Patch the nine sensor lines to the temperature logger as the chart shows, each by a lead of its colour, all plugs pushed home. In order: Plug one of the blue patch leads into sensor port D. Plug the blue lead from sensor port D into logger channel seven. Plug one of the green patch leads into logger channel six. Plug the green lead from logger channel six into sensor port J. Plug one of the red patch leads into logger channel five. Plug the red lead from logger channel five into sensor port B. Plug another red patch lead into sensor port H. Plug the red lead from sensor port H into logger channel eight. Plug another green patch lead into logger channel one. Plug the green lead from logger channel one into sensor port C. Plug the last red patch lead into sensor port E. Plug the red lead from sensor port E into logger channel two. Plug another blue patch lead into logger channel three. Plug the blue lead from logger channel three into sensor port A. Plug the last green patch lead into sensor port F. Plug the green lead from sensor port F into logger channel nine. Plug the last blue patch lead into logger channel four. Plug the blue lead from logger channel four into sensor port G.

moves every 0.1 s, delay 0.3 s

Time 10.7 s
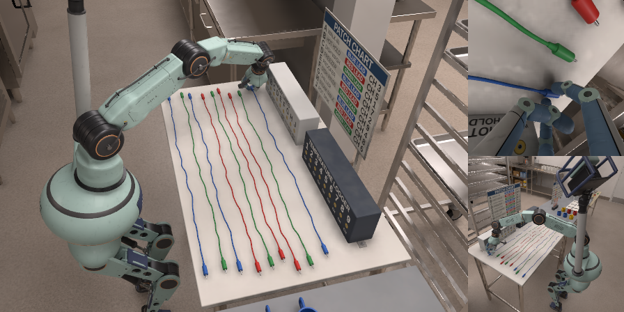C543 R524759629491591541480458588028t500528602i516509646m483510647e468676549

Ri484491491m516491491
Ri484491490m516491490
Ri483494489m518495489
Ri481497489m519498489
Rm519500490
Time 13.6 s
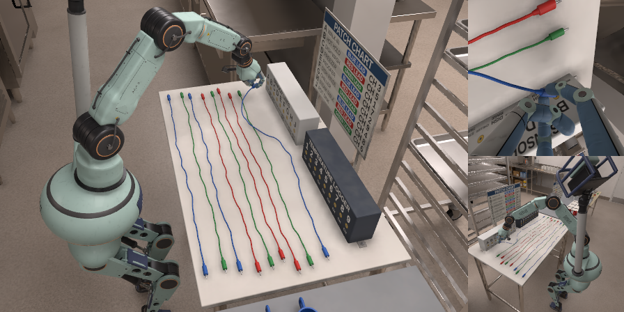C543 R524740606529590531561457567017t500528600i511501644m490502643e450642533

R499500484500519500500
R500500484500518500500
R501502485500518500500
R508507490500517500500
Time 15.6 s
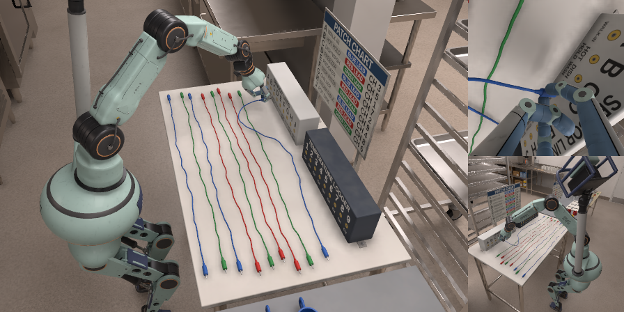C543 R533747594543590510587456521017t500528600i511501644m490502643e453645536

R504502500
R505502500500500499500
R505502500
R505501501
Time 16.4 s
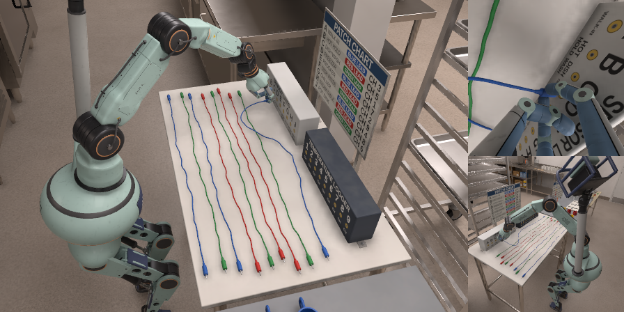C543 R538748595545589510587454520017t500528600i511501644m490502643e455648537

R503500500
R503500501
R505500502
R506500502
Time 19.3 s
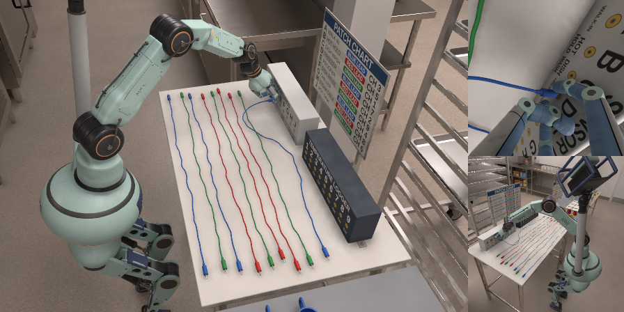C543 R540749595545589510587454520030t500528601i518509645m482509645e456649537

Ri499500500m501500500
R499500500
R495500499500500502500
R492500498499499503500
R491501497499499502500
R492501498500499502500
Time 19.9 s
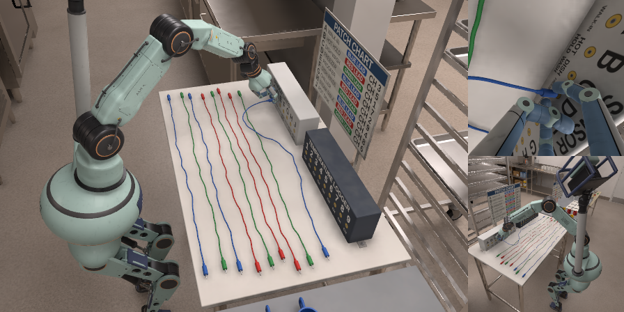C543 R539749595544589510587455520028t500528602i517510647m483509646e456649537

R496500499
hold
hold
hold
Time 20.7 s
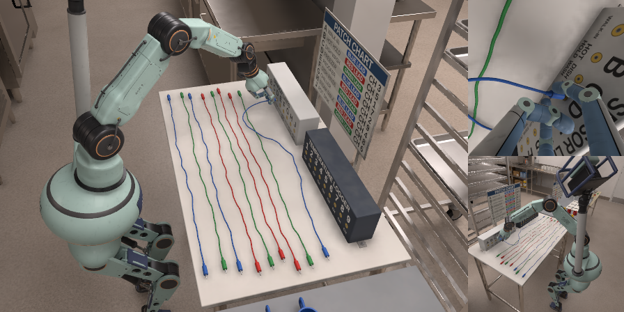C543 R536749594541591510588458521027t500528602i516509647m484509647e455648536

Ri490495498m509495498
Ri489495497m511496498
Ri486496495m512496496
R500501500i485497493m514497494
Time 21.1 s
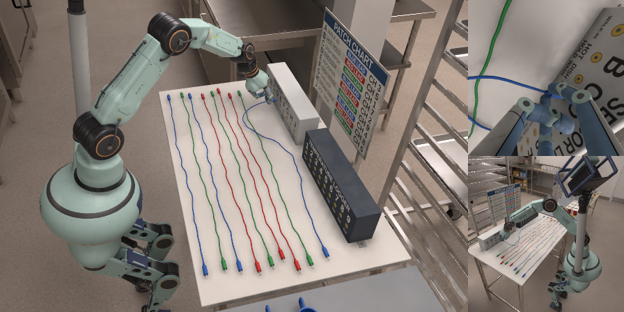C543 R536749594541591510588458521017t500528602i510504648m491504648e455648536

Rt500500499i485499493m514499493
hold
hold
hold
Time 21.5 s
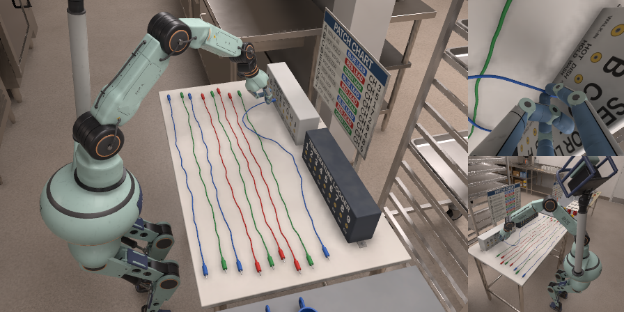C543 R536749594541591510588458521014t500528602i508503648m492503649e455648536

hold
R501500501
R502499501
R504498501
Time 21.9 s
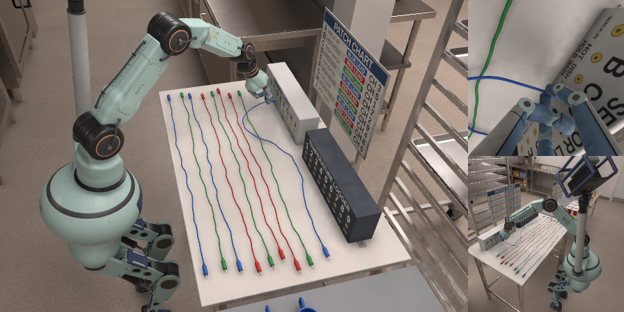C543 R536749594541591510588458521014t500528601i508503648m491503648e455648536

R507498501
R508498502
R509499503t500500499i499505499m502505499
R509499503i498511499m504510498
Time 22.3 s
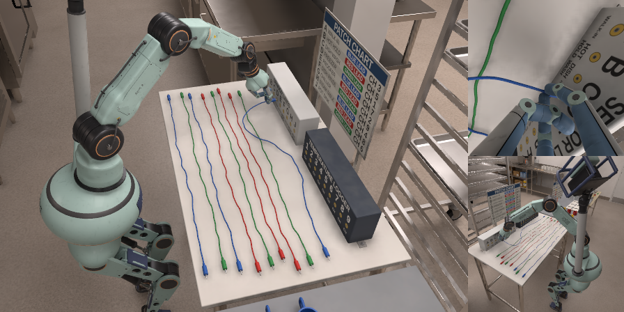C543 R536748594541591510588458521014t500528601i508500648m491500648e456648537

R509499502t500500501i500517499m504515498
Rm503515499
Rt500500502i500517502m502516502
R506500502500500499500i498516504m503515504
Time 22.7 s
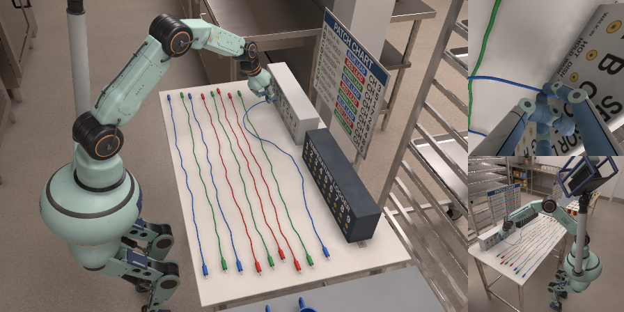C543 R538748595540591510588458521015t500528601i509499645m491498644e457649537

R506499502
hold
hold
Rt500500498i508505500m492505500
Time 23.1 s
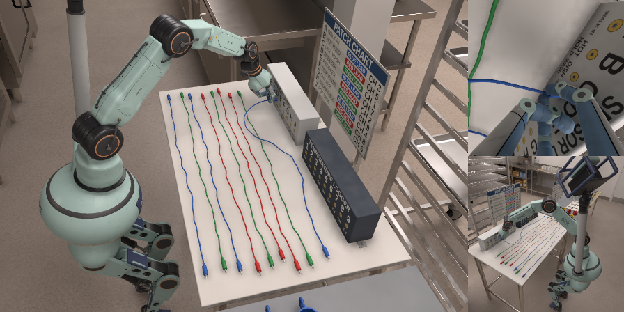C543 R538748595540591509588459522015t500528603i510502646m491502646e457650537

hold
Rt500500499i508505499m493505499
Ri507504499m493505499
Rt500500501i502502500m496504500
Rt500500501i500502501m499503501
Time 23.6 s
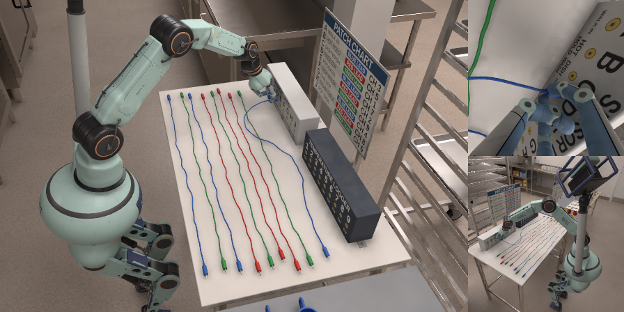C543 R540748595541591510588458521024t500528601i516506646m486505646e457650537

Rt500500501i498501501
Rt500500501i498500501
hold
hold
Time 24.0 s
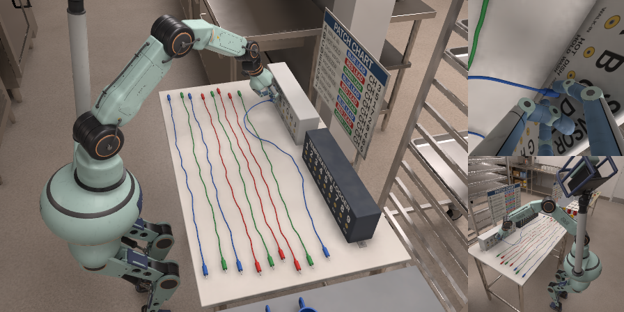C543 R540748595541591510588458521030t500528602i518510646m482509646e457650537

R494492499500502500500i499500500
R489484495500504500500
R489480485500507500500
R492481472500510500500
R500489459500511501500
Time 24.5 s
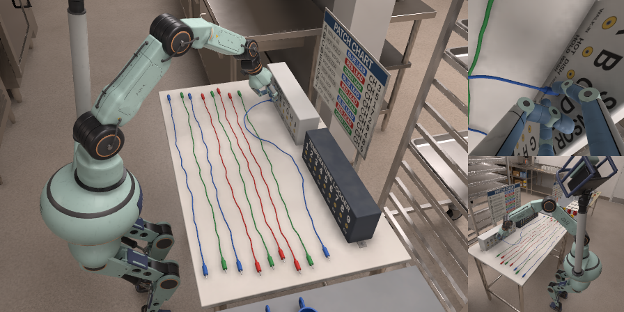C543 R537745594542591508589458519029t500528603i517509647m483509646e455647536

R507497451500511501500
R511501448499512500500
R511501448499512500500
R510502449500511500500
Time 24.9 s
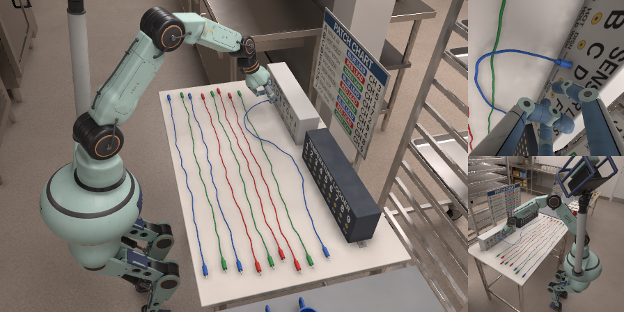C543 R537740578542591502591458504029t500528602i517509647m483509646e452640528

R510501447500512500500
R511501448499512500500
R511501449499511500500
R511502449499511500500
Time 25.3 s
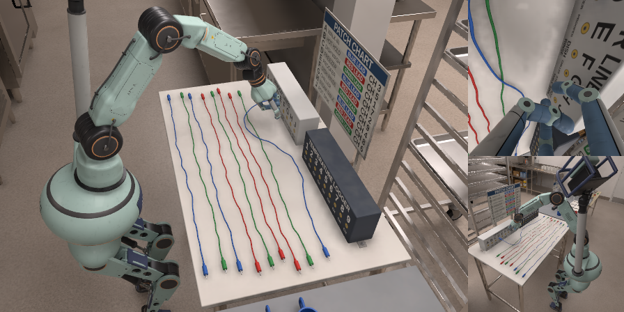C543 R541740554542591495590458488029t500528603i517509647m483509646e452637520

R510501448500512500500
R511501447500512500500
R511501448499512500500
R511501448499512500500
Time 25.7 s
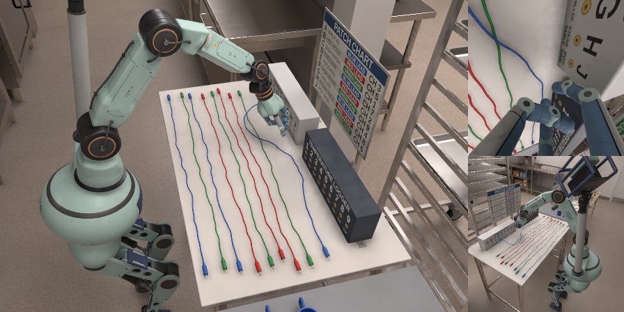C543 R546741531540591488586458473029t500528602i517509647m483509646e453636513

R511501448499511500500
R510501449499511500500
R511502447500512500500
R511502447500512500500
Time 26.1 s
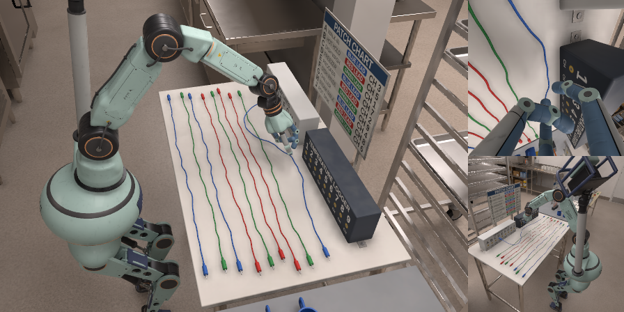C543 R550741507537591481581458458029t500528603i517509647m483509646e456636506

R511501447499512500500
R511501448499511500500
R511501449499511499500
R511501448500512499500
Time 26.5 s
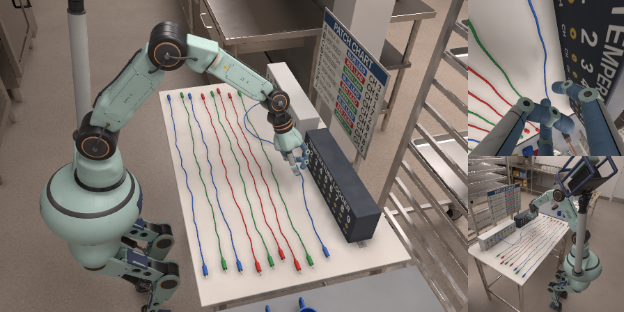C543 R555742484533591474572458444029t500528603i517509647m483509646e460639499

R511501447500512500500
R510501449499511500500
R511501448499511500500
R511502449499511499500
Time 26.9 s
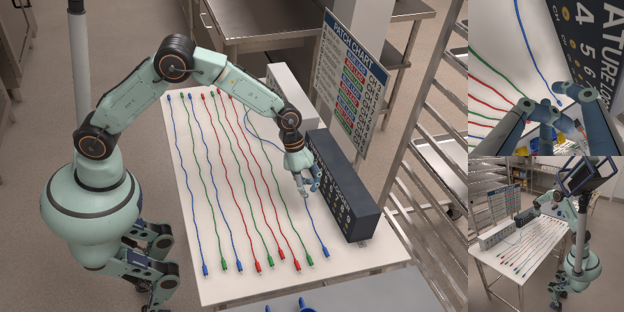C543 R560742460528591469561459432029t500528602i517509647m483509646e466645491

R511505449499512499500
R509513459500511500500
R508521470500509500500
R506522481499507499500
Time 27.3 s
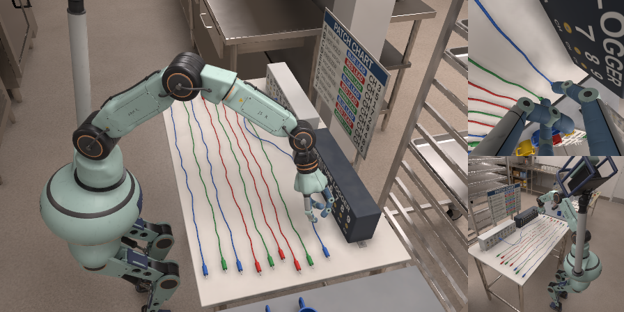C543 R564744437522591464548458423029t500528603i517509647m483509646e473654481

R503517492499504499500
R501510497
R501503499500501500500
hold
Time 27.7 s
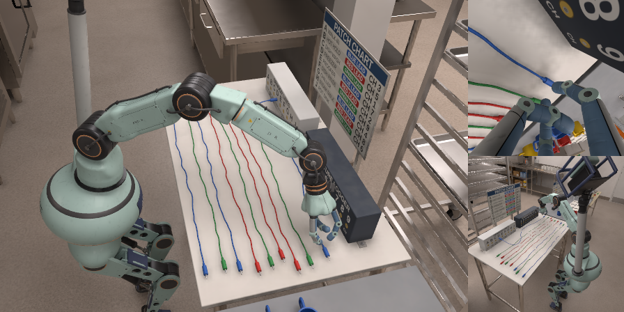C543 R566752428518591462539458418029t500528602i517509647m483509646e478663477

hold
R501503498
R502506496499500500500
R502506495
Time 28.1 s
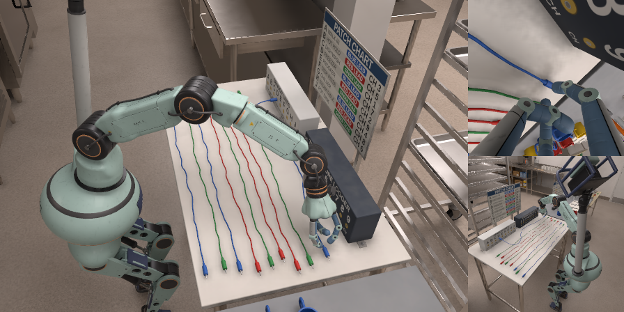C543 R567753428518591462538458418029t500528603i517509647m483509646e478664476

R502504496499499499500
R501503498
hold
R500500500
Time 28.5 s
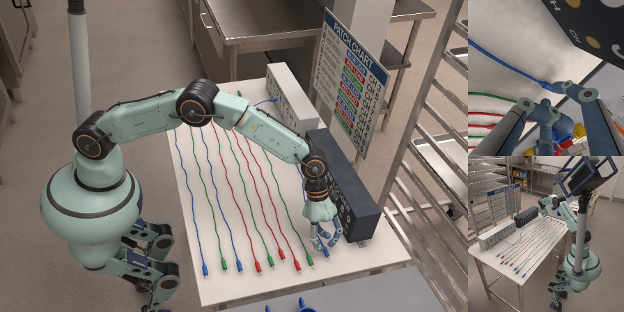C543 R567755426518590461539457418029t500528602i517509647m483509646e479666475

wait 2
R500503500
R500505500
R500506500
R500506500
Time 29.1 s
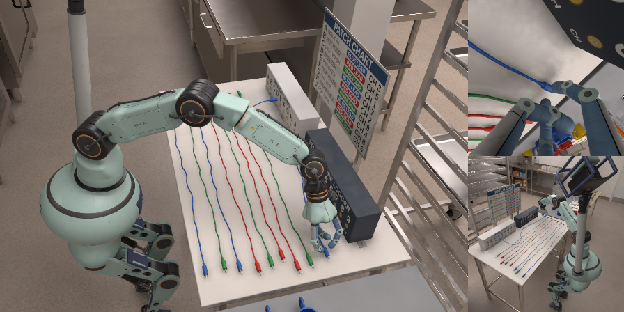C543 R567756426519590461539457419029t500528602i517509647m483509646e479666475

R500506500
R500504500
R500503500
R500502500
